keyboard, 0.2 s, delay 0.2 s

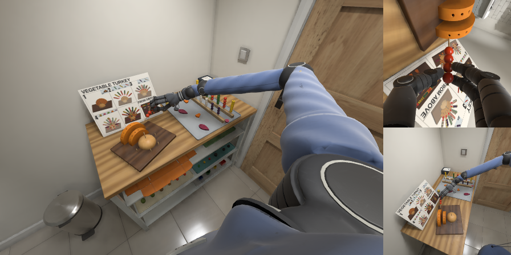R -246 541 747, -93 36 -13, -28 -87 -41, 12, tips 0 -18 176, 15 18 178, -15 17 177. Base. Camera 665, 0 69 72, 100 0 0

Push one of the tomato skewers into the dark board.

> a4 f2 s1 q1 x12
